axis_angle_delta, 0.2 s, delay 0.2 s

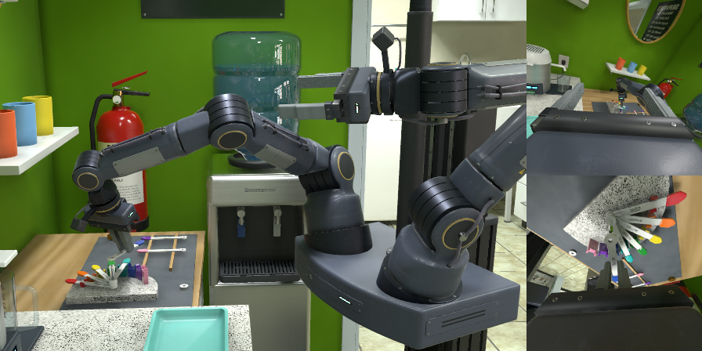R 529 -328 114, -34 -26 -90, 63 -78 -1, 11. L 356 160 499, 69 -72 -7, -67 -68 29, 110. Base. Camera 834 985 600, -44 -87 -24, -89 45 0

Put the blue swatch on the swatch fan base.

right position: 0.0 0.0 -1.0; gripper: 0.0
left rotation: 0.34 -0.94 0.05 0.1
base: 0.0 0.0 0.0
